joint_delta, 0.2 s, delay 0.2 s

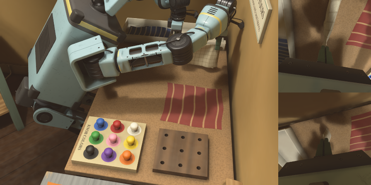R joints 138 22 -86 56 95 -103 62, 661 -196 937, 0 1 -100, -44 -90 -1, 2. L joints 141 -6 -83 71 103 -99 52, 488 -107 944, 0 -1 -100, -46 -89 1, 2. Torso joints 267. Base. Camera -13 -1232 1730, 20 71 -67, 96 -28 -1

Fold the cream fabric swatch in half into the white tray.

R493514501521498505506503 L493494497503495506507498 B500500500
